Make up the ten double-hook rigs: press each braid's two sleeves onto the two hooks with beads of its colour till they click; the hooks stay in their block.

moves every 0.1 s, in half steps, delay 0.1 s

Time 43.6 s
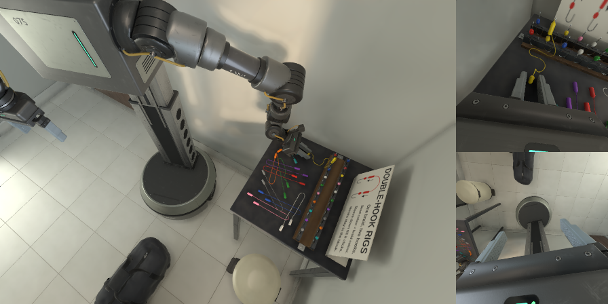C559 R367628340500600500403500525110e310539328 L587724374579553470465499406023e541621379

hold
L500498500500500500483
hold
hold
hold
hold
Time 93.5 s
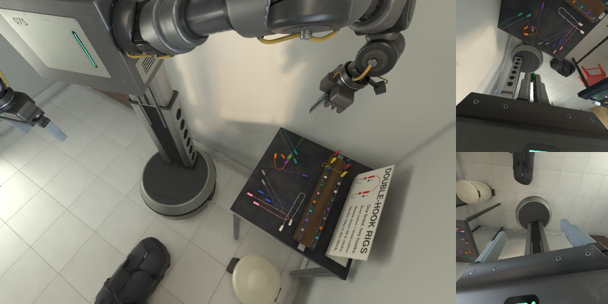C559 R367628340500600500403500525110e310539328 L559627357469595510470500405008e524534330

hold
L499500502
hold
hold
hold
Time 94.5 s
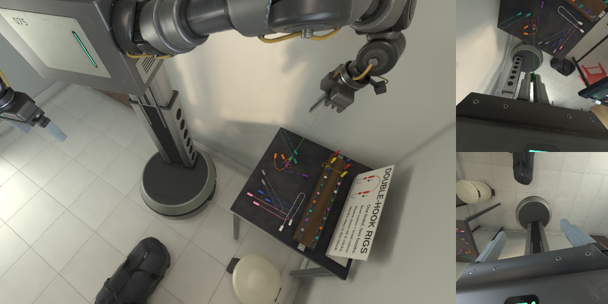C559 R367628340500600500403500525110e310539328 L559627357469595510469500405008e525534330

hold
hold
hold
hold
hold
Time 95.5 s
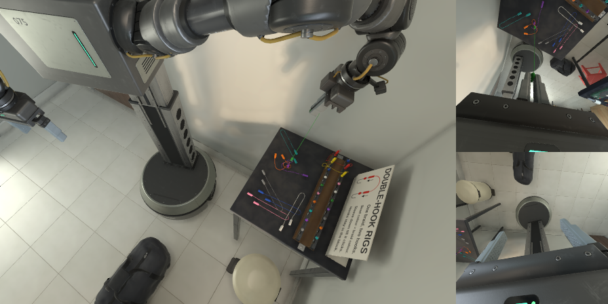C559 R367628340500600500403500525110e310539328 L559627357469595510469500405008e525534330

hold
hold
hold
hold
hold
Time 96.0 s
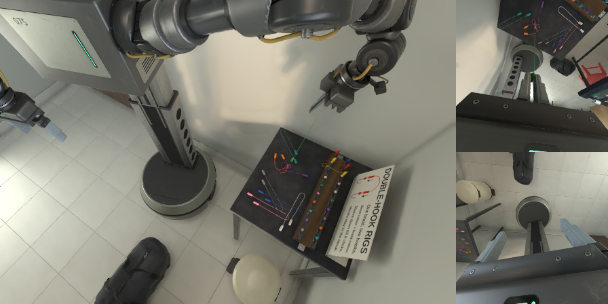C559 R367628340500600500403500525110e310539328 L559627357469595510469500405008e525534330

hold
hold
hold
hold
hold
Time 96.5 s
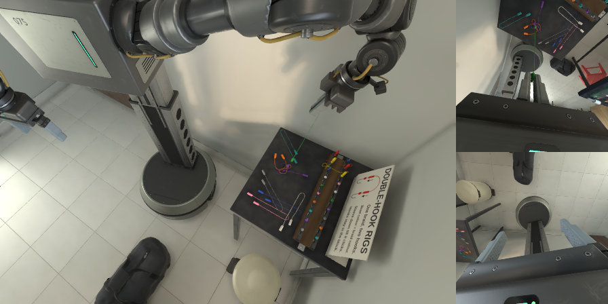C559 R367628340500600500403500525110e310539328 L559627357469595510469500405008e525534330

hold
hold
hold
hold
hold
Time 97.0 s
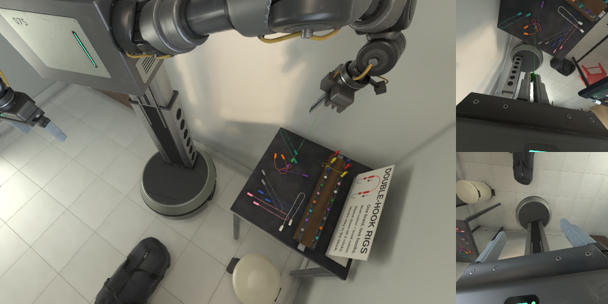C559 R367628340500600500403500525110e310539328 L559627357469595510469500405008e525534330

L498508482
L495518461e492510480
L495522446
L495522446501500498500
L495522446
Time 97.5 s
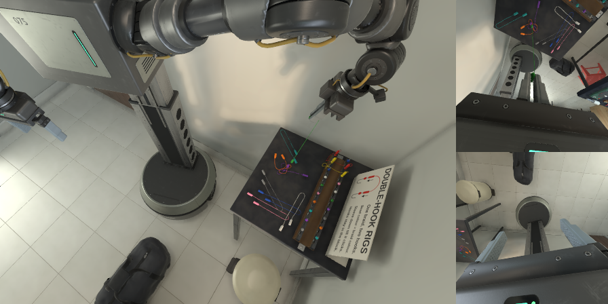C559 R367628340500600500403500525110e310539328 L558630351469594510469500405008e524536328

L494524448
L494522448
L493522450
L494522448
L494522451e493516481
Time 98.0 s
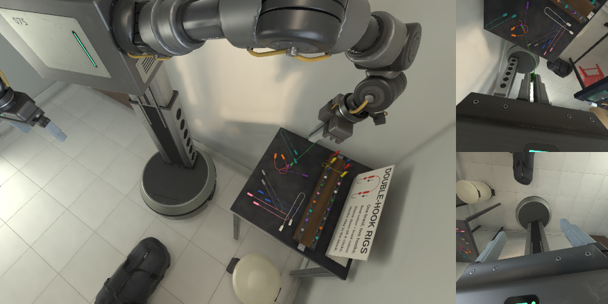C559 R367628340500600500403500525110e310539328 L557635339469595510469500405008e522537324

L498522467498502492500e484514473
L499526487494502484500
L498532499491504477500e470502468
L499540502489504473500e472496474
L502548501489504466500e477490485
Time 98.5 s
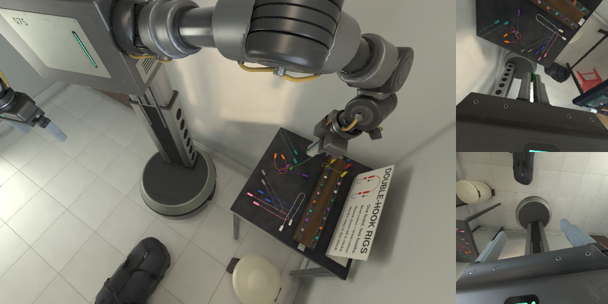C559 R367628340500600500403500525110e310539328 L556642332477597508468500405008e518540318

L506556502487506462500e484490492
L511562502486506460500e498492503
L517564504485506461500e516500515
L520566506485506461500e533508527
L523568505485506461500e539528524
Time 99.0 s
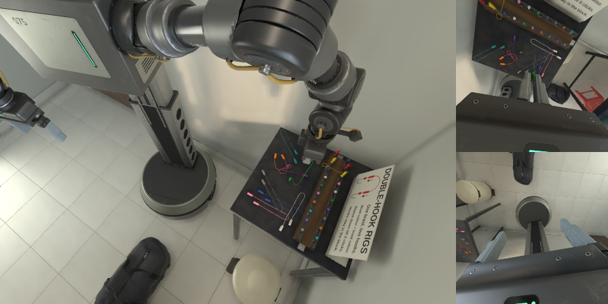C559 R367628340500600500403500525110e310539328 L558656332507600497463500407008e516538317

L527568506485506461500e548544525
L531570508483506460500e561556538
L535570509482506462500
L537570510482506462500e573578560
L541566510482506462500e574586573
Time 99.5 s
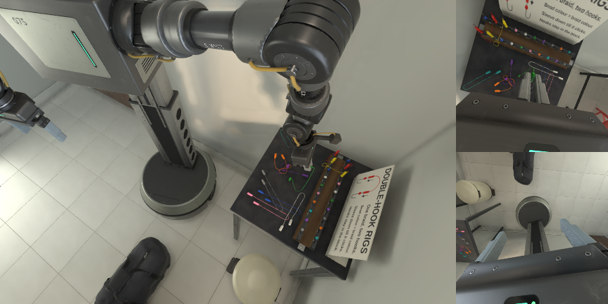C559 R367628340500600500403500525110e310539328 L565672334537591483458500409008e529549325

L541566510479506462500e574598587
L543564512479506462500
L543560512479506462500
L542556509479506462500
L545552508479506462500
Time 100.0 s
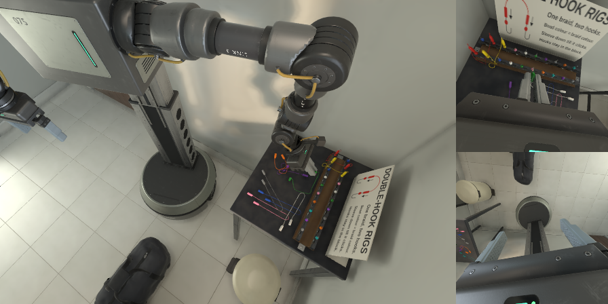C559 R367628340500600500403500525110e310539328 L575688336561572468453500412008e544572345

L546548507477506463500
L547544505477506463500
L544540503478506464500
L538534497480506468500
L533532490486506478500
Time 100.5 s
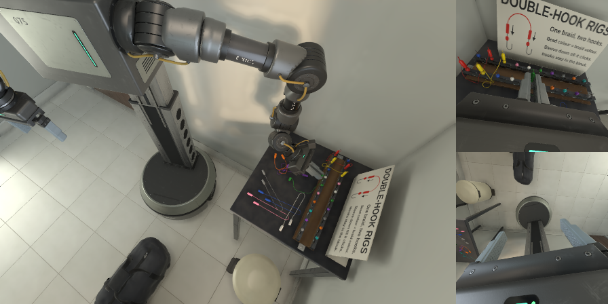C559 R367627340500600500403500525110e310539328 L585699337577545455449500414008e548604374

L526526486491504489500
L517516489
L508508496498500499500
hold
hold
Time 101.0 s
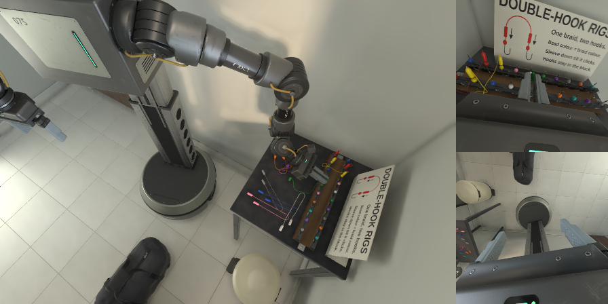C559 R367628340500600500403500525110e310539328 L591705335580534450447500415008e543618380

hold
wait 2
L497504501
L497508501
L497512501
L499512502
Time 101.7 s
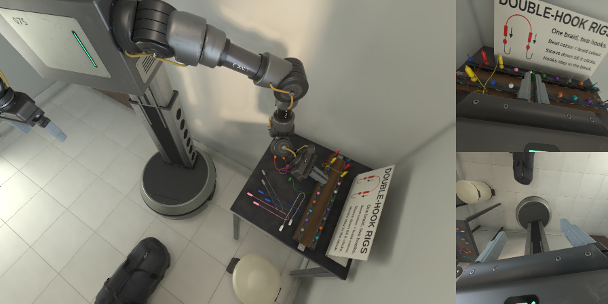C559 R367628340500600500403500525110e310539328 L591706335580534450447500415008e542619380

L500512500
L500512500
L500512500
L499512502
L497514501
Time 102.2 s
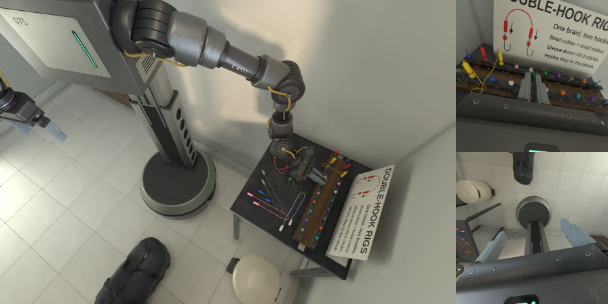C559 R367628340500600500403500525110e310539328 L591709335580534450447500415008e541622381

L498516499
L500518500
L500522500
L500520500
L498516499
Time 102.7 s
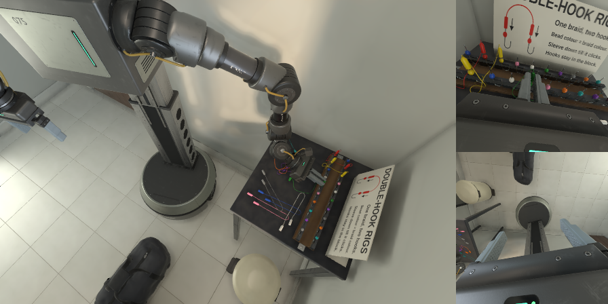C559 R367628340500600500403500525110e310539328 L591711336580533450448500415008e539625382

hold
L497512501
L498508499
L498502499
L498498499
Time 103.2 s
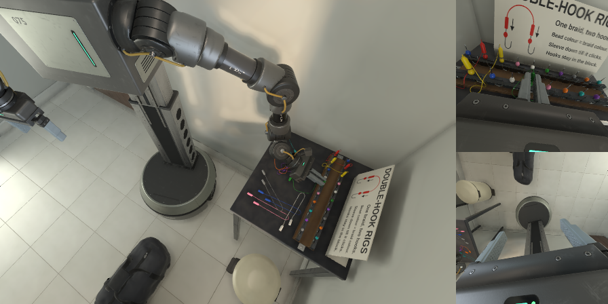C559 R367628340500600500403500525110e310539328 L591711336581532450448500415008e538626382

hold
hold
hold
L498500499500500500510
hold
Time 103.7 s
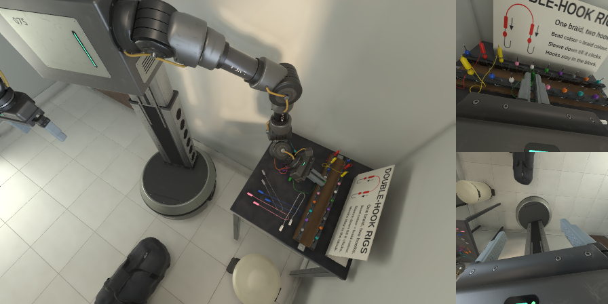C559 R367628340500600500403500525110e310539328 L591711335580534450447500415008e539624382

hold
hold
L496496502502500501500
L485488512504498508500
L471478519507496514500
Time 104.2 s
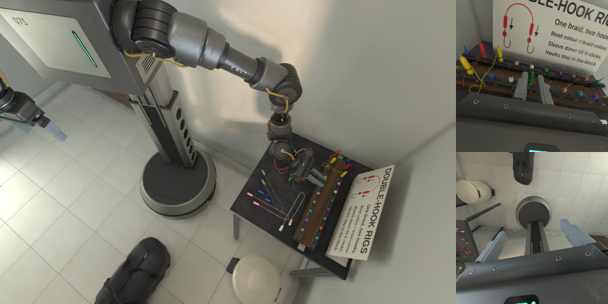C559 R367628340500600500403500525110e310539328 L591711335580534451447500415018e539624382

L455468525512494522500
L442464529516492527500
L431464529518490534500
L422472527519490537500
L417482524519490537500
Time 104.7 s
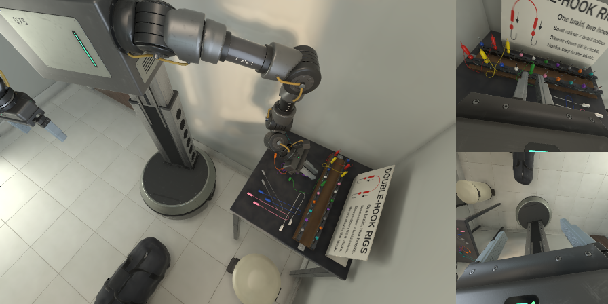C559 R367628340500600500403500525110e310539328 L580704342575553459452500412018e548604375

L414496525519490537500
L416510521518488538500
L420522519518488538500
L433532514516490537500
L449538512515490532500
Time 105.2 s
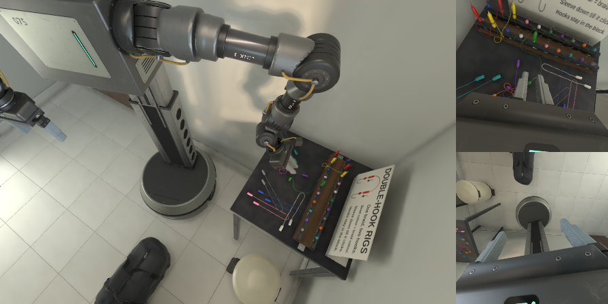C559 R367628340500600500403500525110e310539328 L560704347557578474460499408018e549586358

L470536506511492524500
L482530505507494514500
L492516502
hold
hold
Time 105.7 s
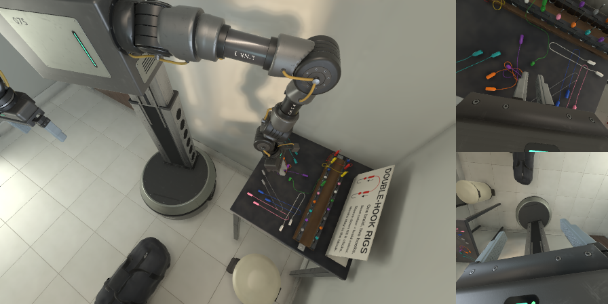C559 R367628340500600500403500525110e310539328 L552711348544588484465500406018e548588358

L500500500
hold
hold
hold
L504508498496500495505
L509518497494500487500
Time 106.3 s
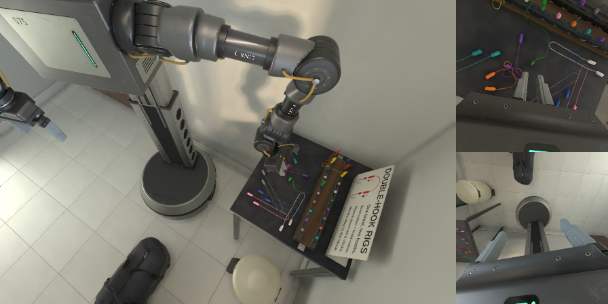C559 R367628340500600500403500525110e310539328 L553711348544588484465500406018e548588358

L512528496491500477500
L518532495488502471500
L521532494486500467500e486594565
L522530495485500464500e477598552
L519526493487500465500
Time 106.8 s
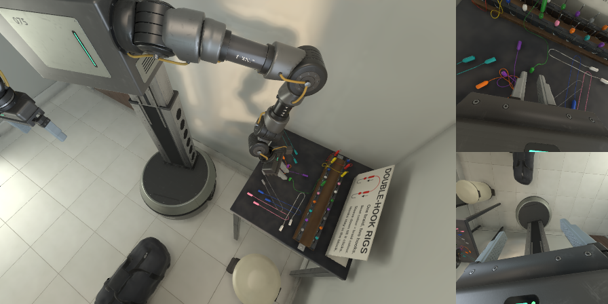C559 R367628340500600500403500525110e310539328 L557718347561575476465499406023e548602371

L518522495490500467500
L523518491491500477500
L525518490
L520512492498500496500
L509504497
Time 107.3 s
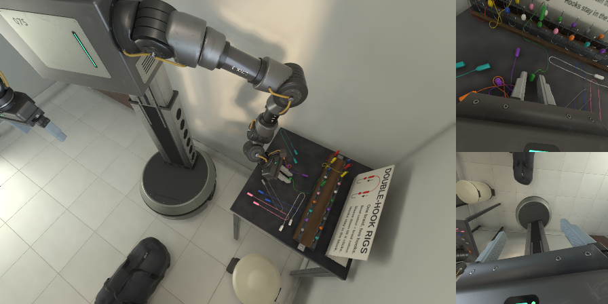C559 R367628340500600500403500525110e310539328 L562724345574561472465500406023e542620376

hold
hold
hold
L500500500500500500484
hold
hold
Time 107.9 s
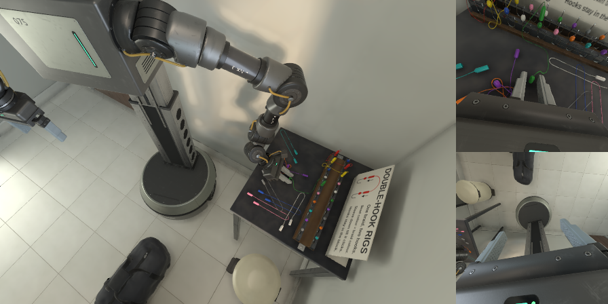C559 R367628340500600500403500525110e310539328 L562724345574561472465500406019e542620376

hold
L500500500500500500497
hold
L500496500
L500478500
L502456497
L509432489
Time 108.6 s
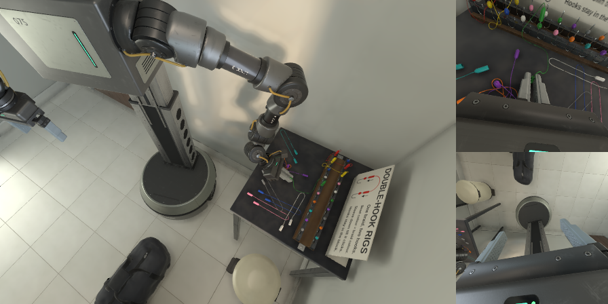C559 R367628340500600500403500525110e310539328 L562723345574561472465500406008e542619376

L519418482
L537414469
L552424458
L566442443499500497500
L577462438
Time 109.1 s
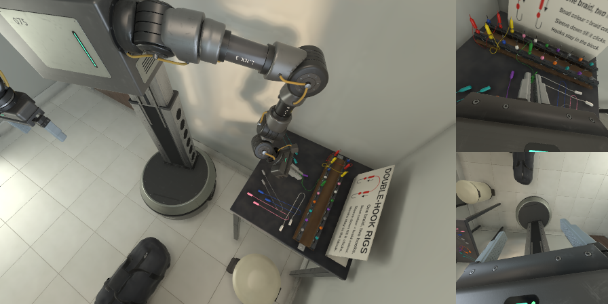C559 R367628340500600500403500525110e310539328 L569705339574561472465500406008e548598367

L585482436
L590496437
L584510445
L577516453
L561518466
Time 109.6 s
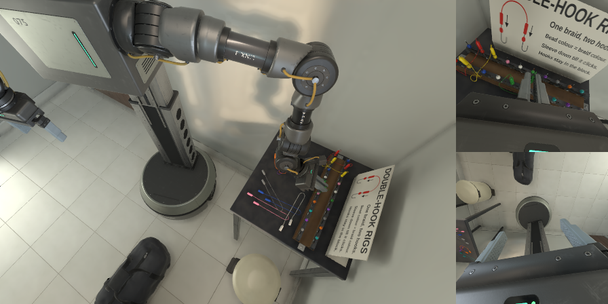C559 R367628340500600500403500525110e310539328 L589700324575560472465500406008e549593361

L545514475
L523510487
hold
hold
hold
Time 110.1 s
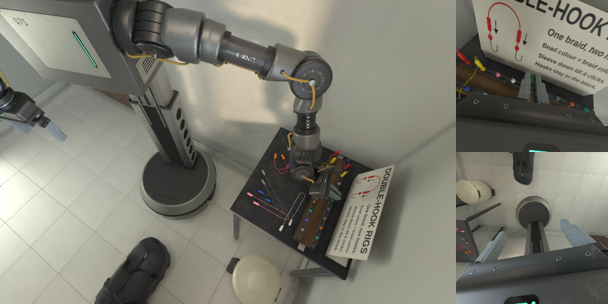C559 R367628340500600500403500525110e310539328 L598704319575560472465500406008e548599364

hold
hold
L500502500
L502506501
L501510503
L501512503
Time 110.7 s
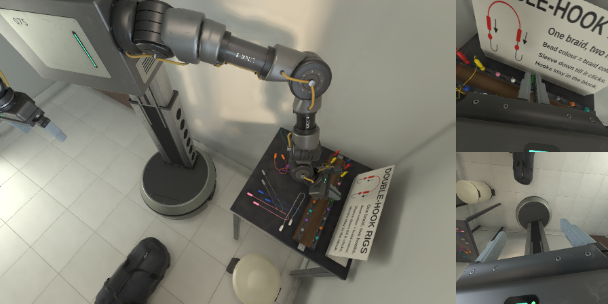C559 R367628340500600500403500525110e310539328 L598704319575560472465500406008e548600365

L502512501
L500512500
L497512501
L499512502
L500512500
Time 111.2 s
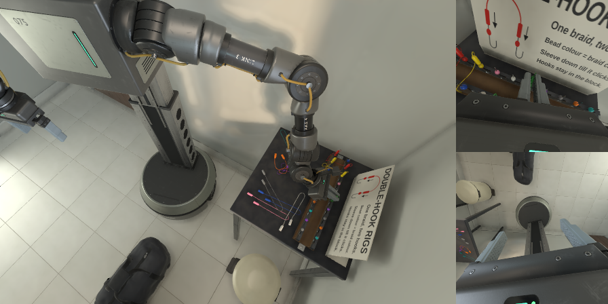C559 R367628340500600500403500525110e310539328 L598707319575560472465500406008e547604366

L500512500
L498512499
L499514502
L498518499
L498520499
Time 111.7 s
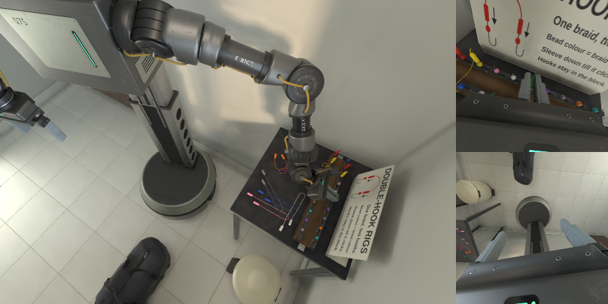C559 R367628340500600500403500525110e310539328 L599710319576559472465500406008e546607367

L498522499
L502516501
hold
L497512501
L498506499
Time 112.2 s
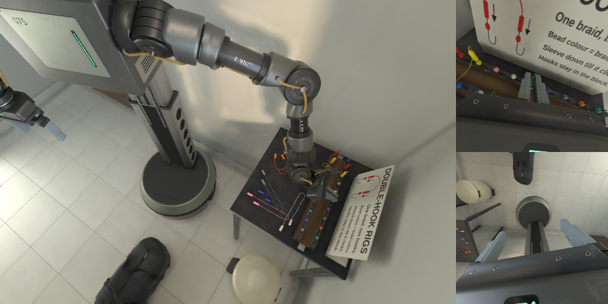C559 R367628340500600500403500525110e310539328 L599711319576559472465500406008e545610368

L498500499
L498496499
hold
hold
hold
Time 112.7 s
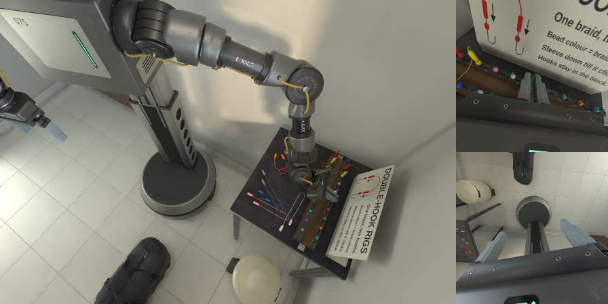C559 R367628340500600500403500525110e310539328 L598711319575560472465500406008e546608368

hold
hold
hold
L500500500500500500510
hold
hold
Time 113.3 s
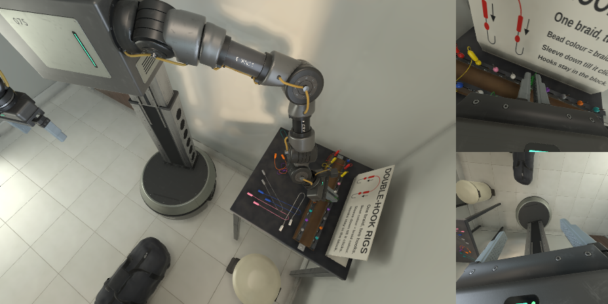C559 R367628340500600500403500525110e310539328 L598711319575560472465500406009e546608368

hold
L496494502501498503500
L487486506503494507500
L478478507504488512500
L473476508506480521500
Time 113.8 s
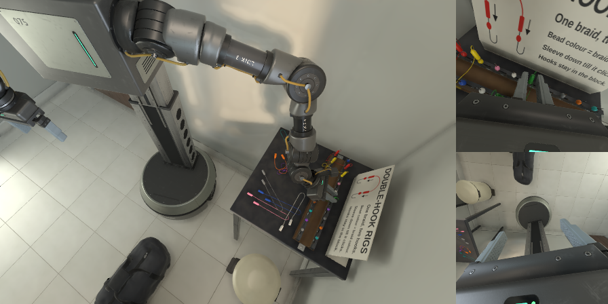C559 R367628340500600500403500525110e310539328 L597709320574562474467500406018e546606367

L468474508507476526500
L464474507507472529500
L461476508506470530500
L460476507505470532500
L457478503504470534500
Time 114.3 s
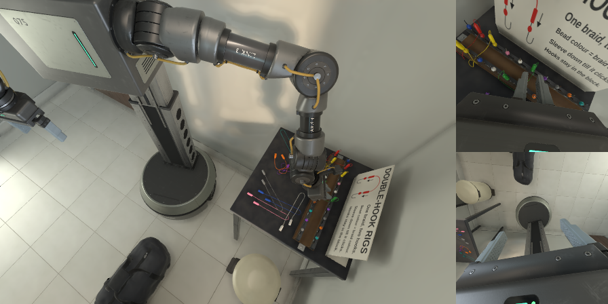C559 R367628340500600500403500525110e310539328 L589703321562578491487499401018e548594360

L457482500502470533500
L454484493501470532500
L453486491500472533500
L451488487498472532500
L453492484496472531500
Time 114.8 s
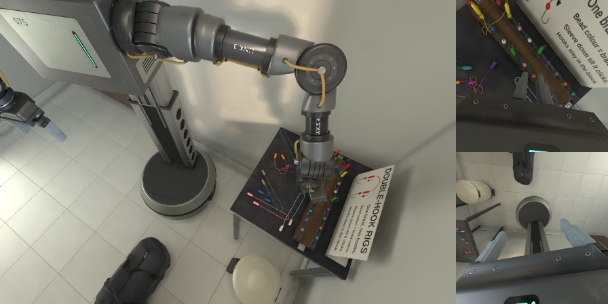C559 R367628340500600500403500525110e310539328 L578699320540592504511500401018e547584352

L452494478493470532500
L453496476493470532500
L453498474492472531500
L452502471489472531500
L453504466487472530500e504528519
